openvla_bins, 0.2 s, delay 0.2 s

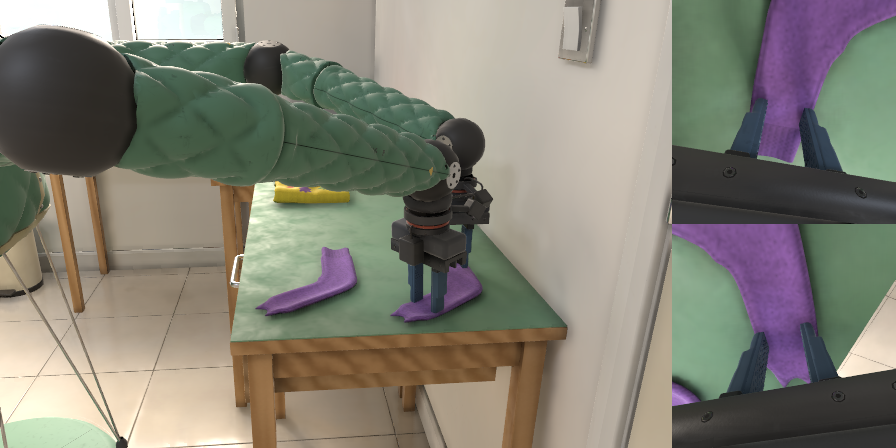R 141 116 897, 5 92 39, 62 28 -73, 33. L 207 65 1034, 0 96 28, -100 3 -8, 33. Base. Camera 1220, 0 -94 -35

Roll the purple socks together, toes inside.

128 128 128 128 128 128 76 128 128 128 128 128 128 77 128 128 128
